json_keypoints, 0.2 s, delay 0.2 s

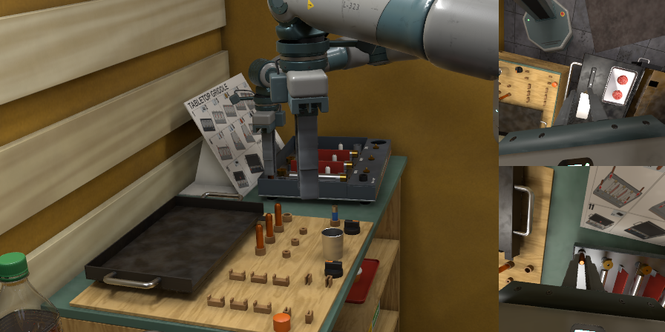R 560 -519 944, 0 0 -100, -31 -95 0, 15. L 542 328 1199, 0 0 -100, 0 100 0, 28. Base. Camera 629 1234 1528, -1 -95 -31, -100 3 -6
{"right": {"points": [559.7, -518.8, 1064.2, 565.2, -502.2, 944.2, 554.5, -535.4, 944.2]}, "left": {"points": [542.1, 327.5, 1319.1, 542.1, 351.9, 1199.2, 542.1, 304.3, 1199.0]}, "base": [0.0, 0.0, 0.000]}

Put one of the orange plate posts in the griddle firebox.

{"right": {"points": [559.7, -518.1, 1058.0, 563.1, -508.7, 938.0, 557.0, -527.8, 938.0]}, "left": {"points": [542.1, 327.4, 1319.2, 542.1, 351.8, 1199.3, 542.2, 304.2, 1199.0]}}
